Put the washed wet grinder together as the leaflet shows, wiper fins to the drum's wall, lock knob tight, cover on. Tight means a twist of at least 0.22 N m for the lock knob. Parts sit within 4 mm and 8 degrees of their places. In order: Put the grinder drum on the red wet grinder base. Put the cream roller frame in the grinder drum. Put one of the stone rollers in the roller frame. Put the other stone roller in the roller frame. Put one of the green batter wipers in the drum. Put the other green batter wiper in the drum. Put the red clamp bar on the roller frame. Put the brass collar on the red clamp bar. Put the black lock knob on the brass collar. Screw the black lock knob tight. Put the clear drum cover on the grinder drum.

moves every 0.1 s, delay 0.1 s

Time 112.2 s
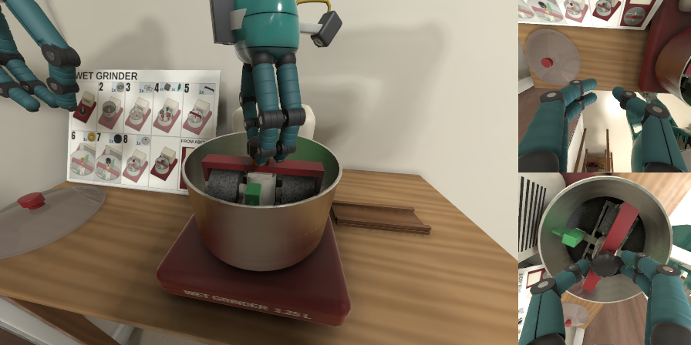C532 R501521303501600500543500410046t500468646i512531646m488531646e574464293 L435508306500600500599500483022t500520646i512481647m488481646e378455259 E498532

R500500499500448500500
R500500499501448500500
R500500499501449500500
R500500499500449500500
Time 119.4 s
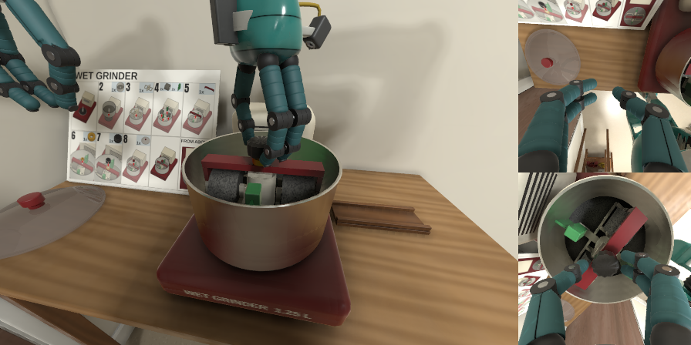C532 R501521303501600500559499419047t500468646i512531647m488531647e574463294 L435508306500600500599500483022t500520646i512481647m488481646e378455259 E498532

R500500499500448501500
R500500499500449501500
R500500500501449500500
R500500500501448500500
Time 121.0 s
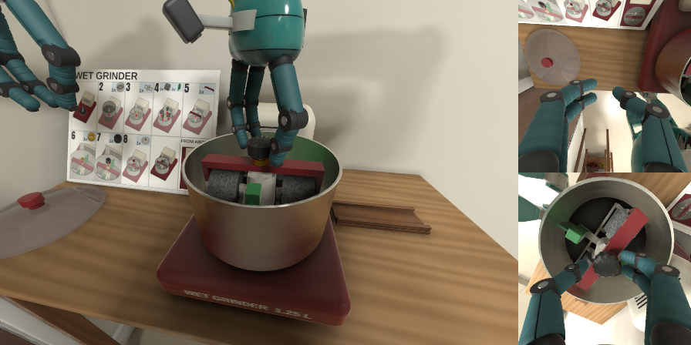C532 R502521302501600500442500582047t500468646i512531647m488531647e575465293 L435508306500600500599500483022t500520646i512481647m488481646e378455259 E498532

R500500500500464500500t500513500i500488500m500487500
R500500500500477500500t500513500i500488500m500487500
R500500500500489500500t500505499i500496499m500496499
Rt500515494i500490496m500489496
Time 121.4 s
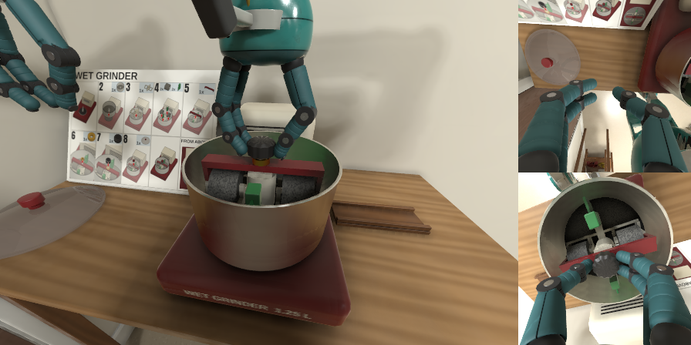C532 R502521303501600500408501539031t500476646i512524647m488524648e575465293 L435508306500600500599500483022t500520646i512481647m488481646e378455259 E498532

Rt500527487i500480492m500479491
Rt500532483i500475490m500474489
R500499500500505500500m500474489
R500499500500524500500t500533483i500473490m500472489
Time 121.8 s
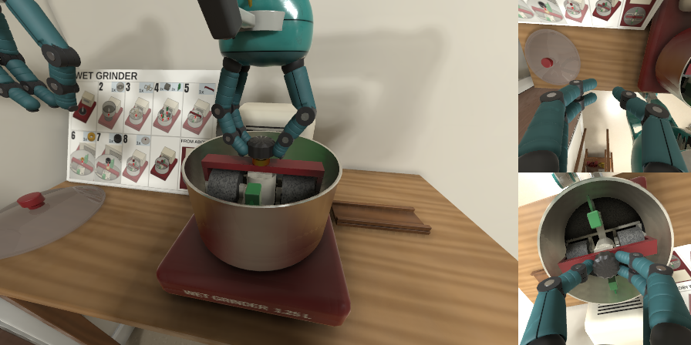C532 R502521303501600500407501536028t500478645i512523646m488524647e575465293 L435508306500600500599500483022t500520646i512481647m488481646e378455259 E498532

R500499500500542500500i500473489
R499499500500550500500
R499499500500552500500e499496500
R500499500500552500500
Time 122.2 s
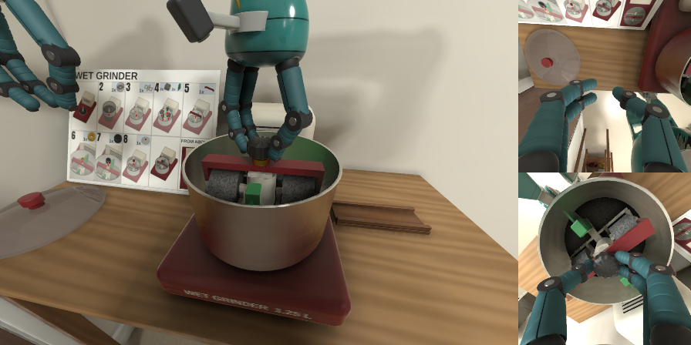C532 R501521302501600500446500584028t500478645i512522646m488523646e575465293 L435508306500600500599500483022t500520646i512481647m488481646e378455259 E498532

R500499500499552500500
R500499500499552500500
R500499500500552500500
R500499500500552500500
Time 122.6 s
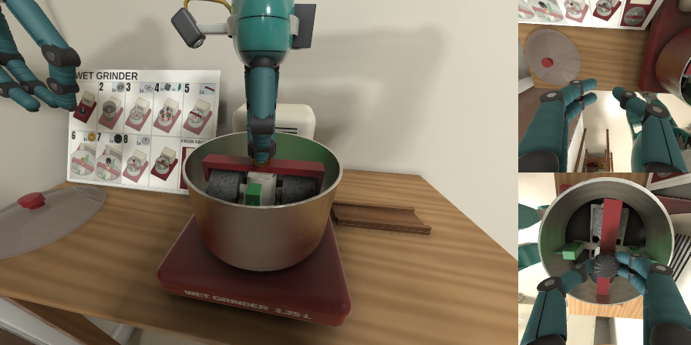C532 R501521302501600500511500599028t500478645i512522646m488523646e575465293 L435509306500600500599500483022t500520646i512481647m488481646e378455259 E498532

R500499500499552500500
R501499500499552500500
R501499500500552500500
R501500500500552500500e500496500
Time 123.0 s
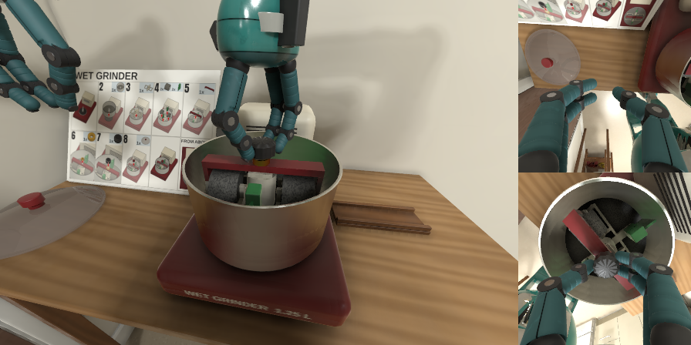C532 R501521303500600500578499563028t500478645i512522646m488523646e574465293 L435509306500600500599500483022t500520646i512481647m488481646e378455259 E498532

R501500500499552500500
R501499499499552500500
R501499499499552500500
R501500499500551500500
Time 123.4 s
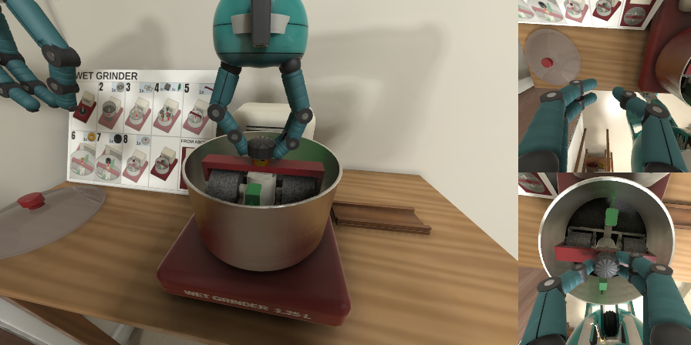C532 R501521303501600500599499489028t500478645i512522646m488523646e574464293 L435509306500600500599500483022t500520646i512481647m488481646e378455259 E498532

R501500499500551500500
R501499499500552500500
R501499499499552500500
R501500498500552500500
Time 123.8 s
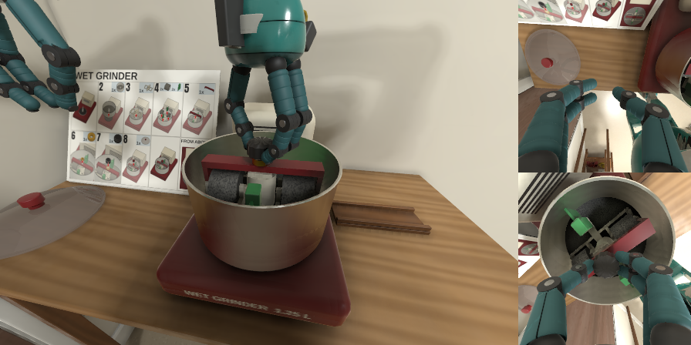C532 R501521303501600500563500423028t500478645i512522646m488523646e574464293 L435509306500600500599500483022t500520646i512481647m488481646e378455259 E498532

R501500498500551500500e501496500
R500499498500551500500
R500500498500552500500
R500500498500552500500
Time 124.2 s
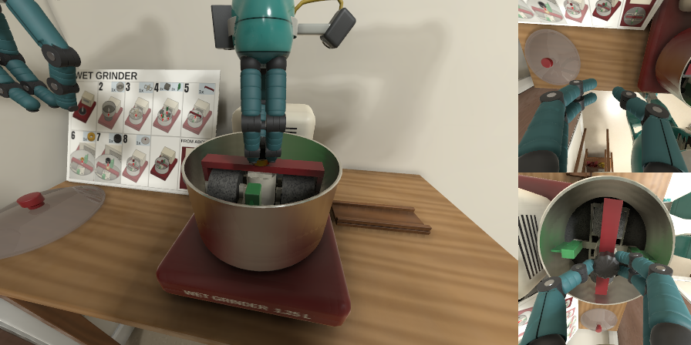C532 R501521303501600500491500400028t500478645i512522646m488523646e574463293 L435508306500600500599500483022t500520646i512481647m488481646e378455259 E498532

R500499498500552500500
R500499498500552500500
R500500499500548500500t500524490i500481494m500480493
R500500499500536500500t500507498i500494499m500494499
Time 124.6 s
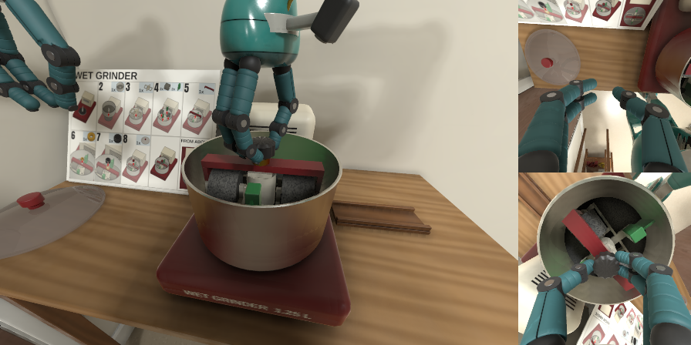C532 R502521303501600500423501436028t500478645i512522646m488523646e575463293 L435508306500600500599500483022t500520646i512481647m488481646e378455259 E498532

R500499499500523500500t500499500i500501500m500501500
R500500500500511500500t500498500i500502500m500502500
R500500500t500498500i500503500m500503500
Rt500496500i500504500m500504500
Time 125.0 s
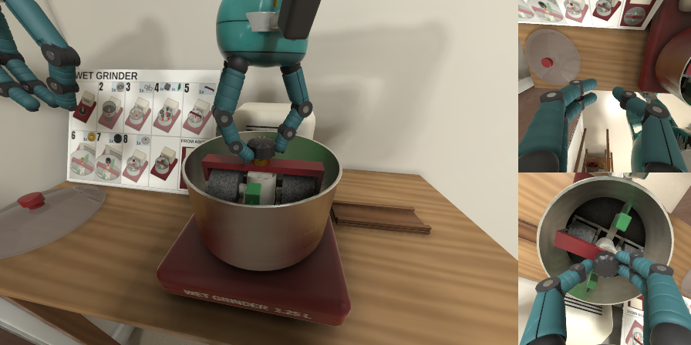C532 R502521303501600500405501470033t500475645i512524647m488525647e575463293 L435508306500600500599500483022t500520646i512481647m488481646e378455259 E498532

Rt500493500i500507500m500506500
Ri500505500m500504500
R500500500500490500500
R500500500500470500500
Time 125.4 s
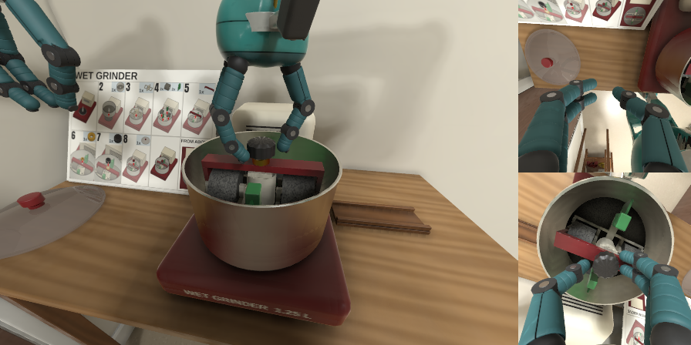C532 R502521303501600500405501468045t500469646i512530647m488531647e575463293 L435508306500600500599500483022t500520646i512481647m488481646e378455259 E498532

R499500501500455500500
R499500501500449500500
R500500500500448500500
R500500500501448500500
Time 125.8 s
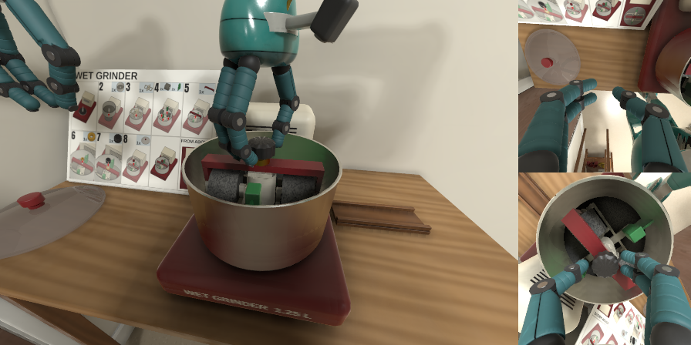C532 R501521303501600500438500422046t500468645i512531647m488531647e575463293 L435508306500600500599500483022t500520646i512481647m488481646e378455259 E498532

R499500500501449500500
R499500500500449500500
R499500500500448500500
R500500500500448500500
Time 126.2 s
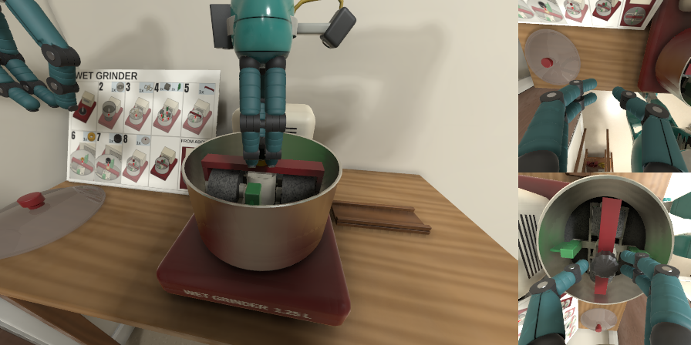C532 R501521303501600500510500401046t500468645i512531647m488531647e574464294 L435508306500600500599500483022t500520646i512481647m488481646e378455259 E498532

R500500500500448500500
R499500500500449500500
R499500499500449500500
R500500499500448500500
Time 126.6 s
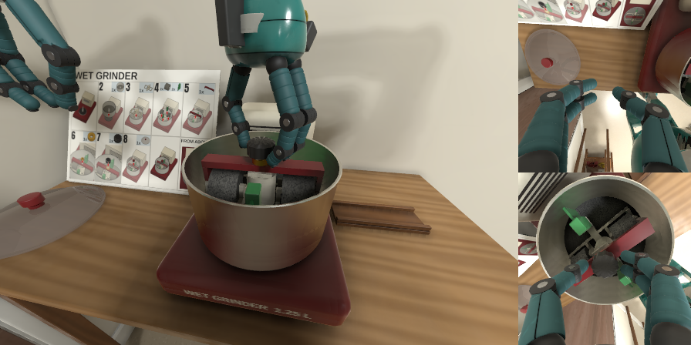C532 R501521303501600500577499436046t500468645i512531647m488531647e574464294 L435508306500600500599500483022t500520646i512481647m488481646e378455259 E498532

R500500499500448501500
R500499500500448501500
R500499500500448500500
R500500499500449500500
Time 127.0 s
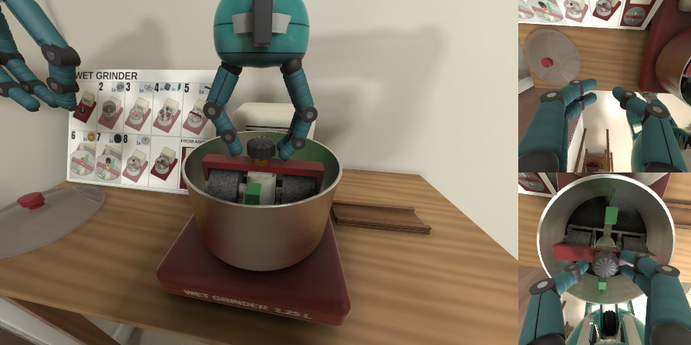C532 R501521303501600500598499519046t500468645i512531647m488531647e574465294 L435508306500600500599500483022t500520646i512481647m488481646e378455259 E498532

R500500499500449500500
R501500500501448500500e501497500
R501500500501448500500
R500500500500449500500
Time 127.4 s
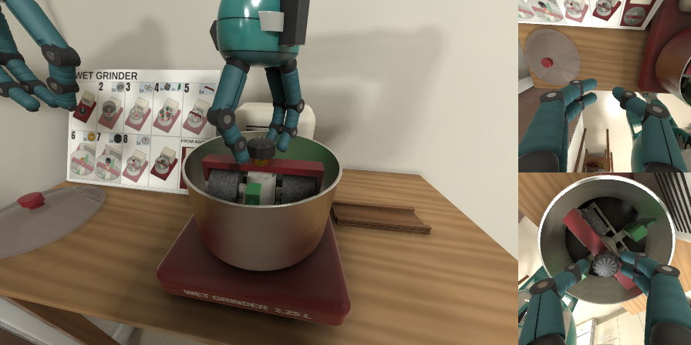C532 R501521302501600500564499577046t500468645i512531647m488531647e574464294 L435508306500600500599500483022t500520646i512481647m488481646e378455259 E498532

R500500500500449500500
R501500500500448500500
R501500500500448500500
R501500500500449500500
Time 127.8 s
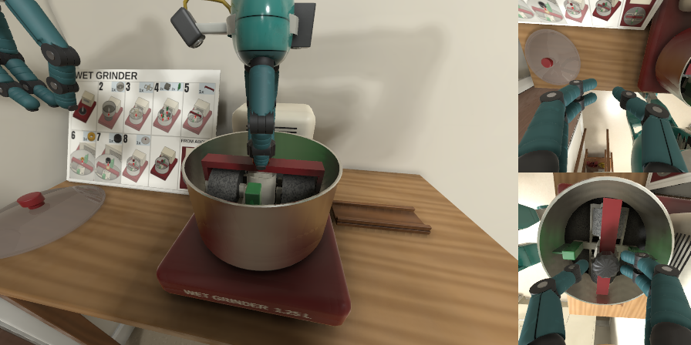C532 R501521302501600500492500600046t500468645i512531647m488531647e575464294 L435508306500600500599500483022t500520646i512481647m488481646e378455259 E498532

R500500500500448500500
R500500500500448500500
R500500500500455500500t500508500i500492500m500492500
R501500501500468500500t500512500i500488500m500487500
